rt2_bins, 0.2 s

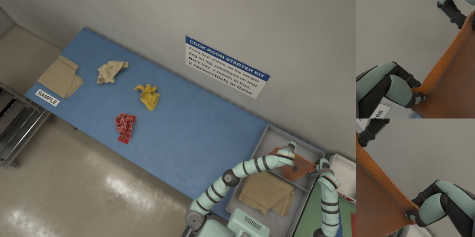R 689 -176 347, 12 0 -99, 99 10 12, 0, tips 14 26 104, 18 39 104, 4 34 103. L 688 -14 348, 12 0 -99, -98 16 -12, 0, tips 12 -25 104, 18 -38 104, 4 -36 104. Base. Camera 122 287 1707, 28 20 -94, 53 -85 -2

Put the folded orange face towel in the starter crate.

0 130 128 127 128 127 128 255 128 128 128 128 128 128 128 128 128 130 128 127 128 127 128 255 128 128 128 128 128 128 128 128 128 128 128 128
